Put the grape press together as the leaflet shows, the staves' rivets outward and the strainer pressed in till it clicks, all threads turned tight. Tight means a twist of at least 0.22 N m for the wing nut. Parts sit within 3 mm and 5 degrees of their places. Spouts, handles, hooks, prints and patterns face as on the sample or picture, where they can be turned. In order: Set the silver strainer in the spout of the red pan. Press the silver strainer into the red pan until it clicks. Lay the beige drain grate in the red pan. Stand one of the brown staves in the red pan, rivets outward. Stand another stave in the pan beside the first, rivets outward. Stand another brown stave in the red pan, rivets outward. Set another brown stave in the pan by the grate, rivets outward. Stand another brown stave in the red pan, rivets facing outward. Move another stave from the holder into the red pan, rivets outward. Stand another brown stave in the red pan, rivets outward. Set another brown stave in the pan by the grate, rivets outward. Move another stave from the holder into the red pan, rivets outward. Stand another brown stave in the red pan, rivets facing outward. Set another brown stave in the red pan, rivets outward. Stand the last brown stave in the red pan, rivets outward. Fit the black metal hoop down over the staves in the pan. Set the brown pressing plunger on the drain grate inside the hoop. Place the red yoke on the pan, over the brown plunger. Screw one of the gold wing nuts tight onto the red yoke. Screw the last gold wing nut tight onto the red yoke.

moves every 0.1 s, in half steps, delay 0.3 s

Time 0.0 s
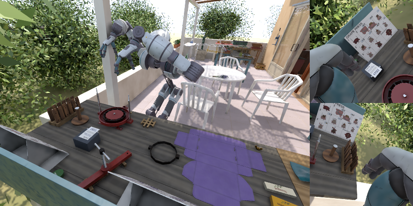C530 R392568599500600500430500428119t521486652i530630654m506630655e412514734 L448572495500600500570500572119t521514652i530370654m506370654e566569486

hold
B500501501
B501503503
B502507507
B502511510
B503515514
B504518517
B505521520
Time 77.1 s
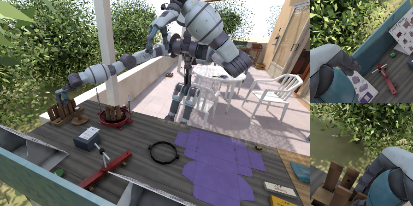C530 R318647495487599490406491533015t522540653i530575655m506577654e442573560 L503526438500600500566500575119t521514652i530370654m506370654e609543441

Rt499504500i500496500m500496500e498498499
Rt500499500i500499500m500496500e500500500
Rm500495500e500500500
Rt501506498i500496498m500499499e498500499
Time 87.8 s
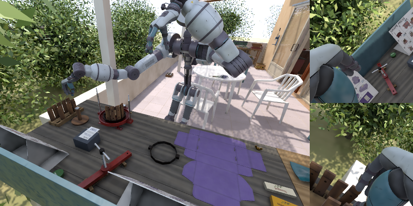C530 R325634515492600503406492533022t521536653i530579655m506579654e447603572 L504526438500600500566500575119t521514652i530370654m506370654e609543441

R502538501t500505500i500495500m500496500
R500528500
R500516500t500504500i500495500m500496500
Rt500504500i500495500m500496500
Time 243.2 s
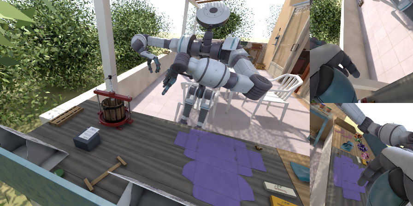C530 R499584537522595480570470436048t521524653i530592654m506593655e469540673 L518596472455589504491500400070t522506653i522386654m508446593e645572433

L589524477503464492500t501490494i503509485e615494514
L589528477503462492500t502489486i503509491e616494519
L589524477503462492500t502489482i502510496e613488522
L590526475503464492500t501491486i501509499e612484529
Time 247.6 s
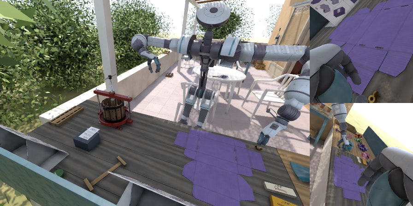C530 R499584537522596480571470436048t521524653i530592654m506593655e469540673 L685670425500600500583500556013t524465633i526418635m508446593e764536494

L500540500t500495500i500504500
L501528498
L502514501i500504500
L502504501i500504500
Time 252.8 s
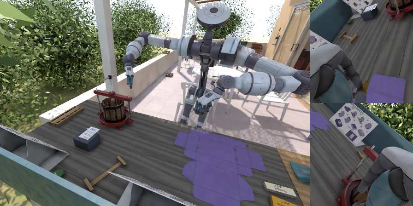C530 R449620535501599483506483402013t522533653i524580654m509554592e470536673 L578629450500600500593500538002t525458633i527427636m509445579e720568449

L383468529500506500500e369516465
L383466529499506502500e368508472
L382468530499508502500e369504478
L384470531499508502500e369500485
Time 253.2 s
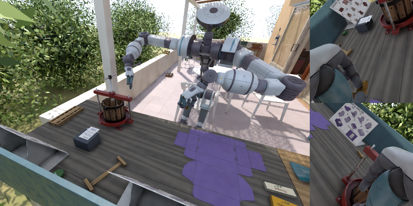C530 R449620535501599483506483402016t522532653i523583655m509554593e469536673 L553622455500600499595500533002t525458633i527427636m509445579e693573438

L382466530499508502500e371496493
L383464529499506502500e374490500
L383468529500506500500e375488506
L382468530499508502500e378486511
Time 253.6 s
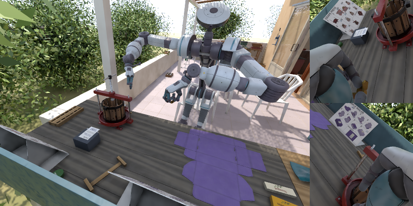C530 R449620535501599483506483402016t522532653i523583655m509554593e469536673 L528615462500600499596500528002t525458633i527427636m509445579e666574433

L382468530501508503500e381484517
L383466529501506503500
L383468529499506502500
L383466529499506502500
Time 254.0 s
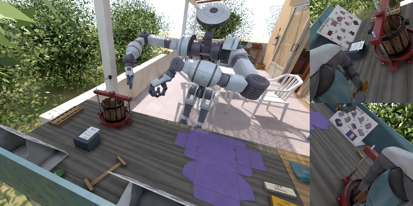C530 R449620535501599483506483402016t522532653i523583655m509554593e470536673 L503608467500600499597500522002t525458633i527427636m509445579e639572433

L383468529499506502500e391472541
L387470526e396470545
L398472524498502503500e409474544
L416484520e426486541
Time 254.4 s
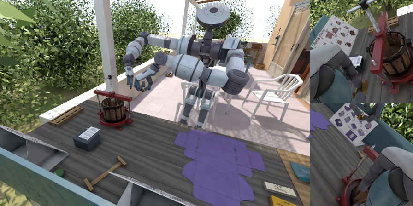C530 R449620535501599483506483402016t522532653i523583655m509554593e470536673 L481602473501600500598499519002t525458633i527427636m509445579e614568440

L439504511e450498531
L462528505501500503500e471512521
L483546500
L495544497
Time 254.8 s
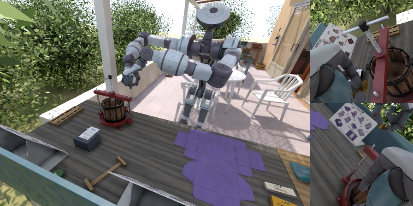C530 R449620535501599483506483402016t522532653i523583655m509554593e469536673 L460597478501600499599499516002t525458633i527427636m509445579e594562449

L501526498
L503510499
hold
hold
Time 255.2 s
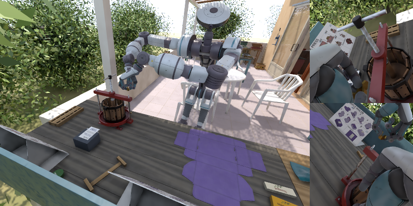C530 R449620535501599483506483402016t522532653i523583655m509554593e470536673 L454605479500600499599500516002t525458633i527427636m509445579e590566452

L500502500
hold
hold
hold
L500500500
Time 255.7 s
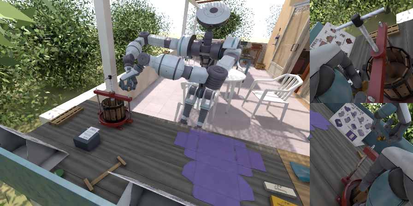C530 R449620535501598483506483402016t522532653i523583655m509554593e470536673 L454606479500600499599500516002t525458633i527427636m509445579e590566452

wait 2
L498504499500502500500
L498508499500504500500
L500512500
L500512500502504501500t499494498
L500510500503504499500
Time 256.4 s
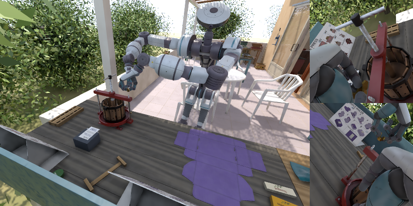C530 R449620535501598483506483402016t522532653i523583655m509554593e470536673 L454606479500600499599500516002t525458633i527427636m509445579e590567452

L501510498503504499500
L500510500500504500500
L501514498500504500500
L498512499502504501500
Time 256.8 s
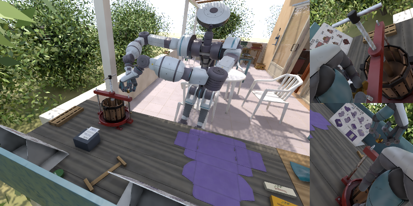C530 R449620535501599483506483402016t522532653i523583655m509554593e470536673 L454609479500600501599500513002t524458633i527427636m509445579e591568452

L498512499502504501500
L500510500500504500500
L501508498
L500508500
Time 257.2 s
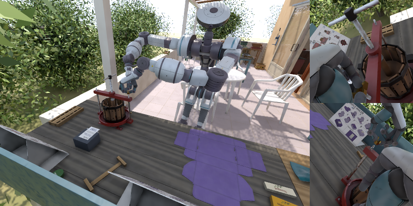C530 R449620535501598483506483402016t522532653i523583655m509554593e470536673 L454611479499600501599500510002t524458633i527427636m509445579e591570452

L500508500
L500508500
L500510500
L500512500
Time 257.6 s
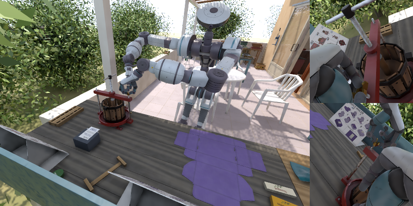C530 R449620535501599483506483402016t522532653i523583655m509554593e470536673 L454613479499600501600500508002t524458633i527427636m509445579e591571452

L500512500
L500510500
L500512500
L500512500
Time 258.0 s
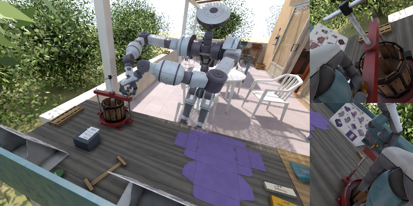C530 R449620535501599483506483402016t522532653i523583655m509554593e470536673 L454615479500600501600500508002t524458633i527427636m509445579e591573453

L500512500
L500510500t501494498i501508496
L500500500
hold
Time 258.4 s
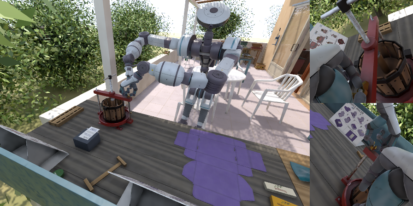C530 R449620535501598483506483402016t522532653i523583655m509554593e470536673 L454617478499600501600501508002t524458633i527427636m509445579e591574453

hold
hold
hold
hold
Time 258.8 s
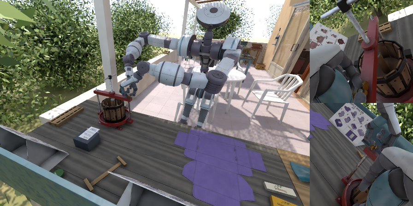C530 R449620535501599483506483402016t522532653i523583655m509554593e470536673 L454617478500600501600500508002t524458633i527427636m509445579e591574453

L502500501t501495498i501506496
L503500502t500498500i500502499
L507500505t500501500i500499500
L509498508
L508498513t500502500
L508498513t500502500i500501499
L511500512t500504500i500500499
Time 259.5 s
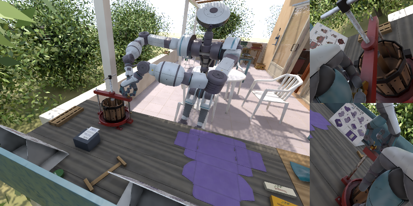C530 R449620535501599483506483402016t522532653i523583655m509554593e470536673 L455617479499600501600500508002t524457633i527426636m509445579e592574453

L512502511t500507500i500496498m500501503
L513502509t500509500i499493497m500500507
L513500509t500511501i499491497m500499509
L513496509t500511500i499488497m500500508
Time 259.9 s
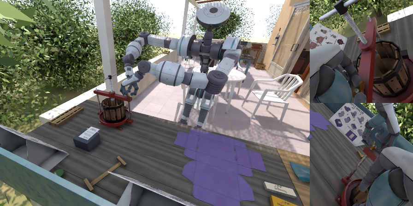C530 R448620535501598483506483402016t522532653i523583655m509554593e470536673 L456616481499600501600501508007t524460633i526421637m509445579e593574452

L513494509t499511506i498487502m500500506
L513488509t498511511i497488507m500501505
L514484507t496511516i497493514
L513484506t497505510i499501511
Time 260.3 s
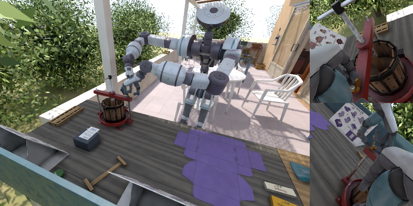C530 R449620535501598483506483402016t522532653i523583655m509554593e470536673 L458617483499600501600501508025t524472634i525410634m509445587e594575451

L513488506t499502504i499501507m500500501
L518494510t499499500i500501503
L524500511i500501502
L537502503t501501499i500503501
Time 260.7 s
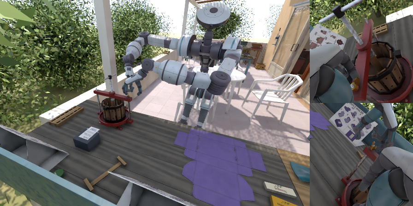C530 R449620535501598483506483402016t522532653i523583655m509554593e470536673 L461614484499600501600501508043t520485648i521397647m509446592e596574450

L546502490t502501500i501504501e540500477
L539500468i501505500e540496477
L520500453i501505500e529496483
L496500449e509496494
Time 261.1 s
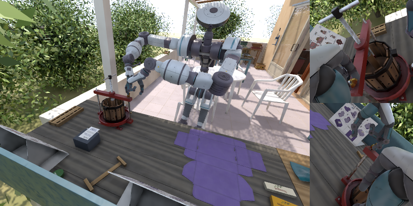C530 R448620535501598483506483402016t522532653i523583655m509554593e470536673 L466613486499600501600501508043t520484648i521395650m509445593e600575448

L476502454i499502500e491494503
L459502472
L451504490i499498500
L452502513i499497499
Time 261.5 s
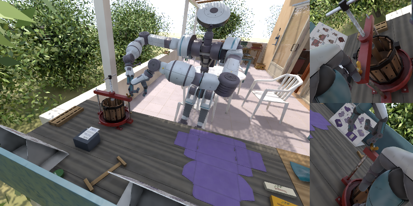C530 R449620535501598483506483402016t522532653i523583655m509554593e470536673 L471613478499600501600501508041t522485649i523401650m509445593e606574445

L461502529500500500500i499496499
L478500543i499496499
L498500549i499496500
L519498547
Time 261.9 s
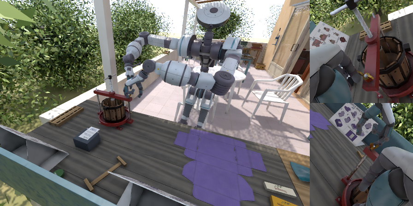C530 R449620535501599483506483402016t522532653i523583655m509554593e469536673 L462613475500600501600500508040t522485649i522402650m509445593e599573448

L535500537e521502488
L546500515i500501500e534500479
L548500494i500502500e540502477
L543502474i500504500e541504480
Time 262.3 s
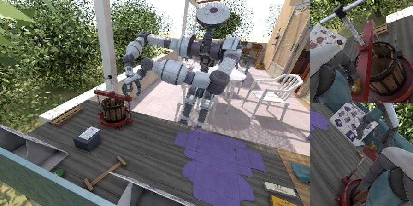C530 R449620535501599483506483402016t522532653i523583655m509554593e470536673 L461613485499600501600500508043t522485649i521397649m509445593e595574450

L530502460e534500482
L507500451i501505500
L488500450
L468500458
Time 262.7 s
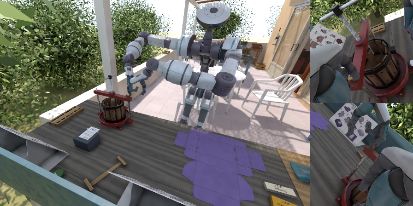C530 R449620535501598483506483402016t522532653i523583655m509554593e470536673 L470614485499600501600501508044t522485649i521395650m509445593e603575446

L454502475i499499500
L450504499
L454502521i499497500
L467500538i499497500
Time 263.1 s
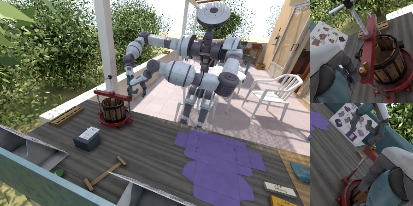C530 R449620535501598483506483402016t522532653i523583655m509554593e470536673 L469613476499600501600501508041t522485649i522402650m509445593e604574445

L484498547i499497500
L512500550e499498502
L531500543i500498500e517500490
L528500522
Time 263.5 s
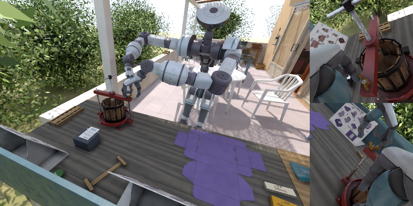C530 R449620535501599483506483402016t522532653i523583655m509554593e469536673 L460614478500600502600500508041t522485649i521400650m509445593e596573450

L515502503i500501500
Li500503500
hold
Li500504500
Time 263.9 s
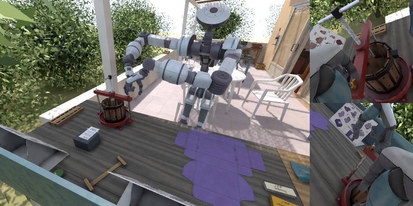C530 R449620535501599483506483402016t522532653i523583655m509554593e469536673 L463614486499600501600501508044t522485649i521396650m509445593e597574449

hold
L504500498i501504500
L507500500
L512500501
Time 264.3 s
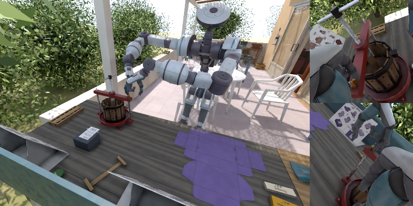C530 R449620535501598483506483402016t522532653i523583655m509554593e470536673 L463614486499600501600500508043t522485649i521397650m509445593e598574449

L528500495i500503500
L545500485
L539500468i500504500
L519500455
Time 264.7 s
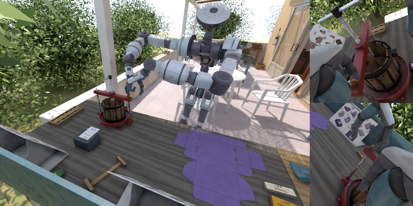C530 R449620535501598483506483402016t522532653i523583655m509554593e470536673 L465614486499600501600500508043t522485649i522398650m509445593e599574449

L491500453
L474502457i499500500
L458502476
L452502491i499497500e461488517
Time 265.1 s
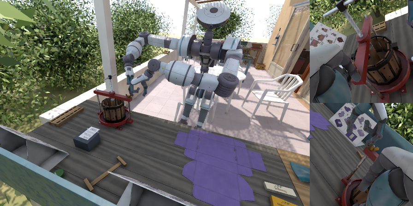C530 R449620535501598483506483402016t522532653i523583655m509554593e470536673 L471614481499600501600501508041t522485649i522401650m509445593e606575445

L453502511i499496500e456488521
L462500527i499495500e461492522
L479502544
L495500550i500497500
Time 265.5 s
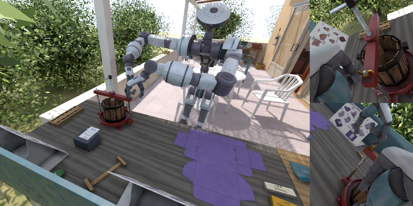C530 R449620535501599483506483402016t522532653i523583655m509554593e470536673 L464614475500600502600500508040t522485649i522403650m509445593e601574447

L516500547i500498500
L531500536
L542502517
L547500499i500502500
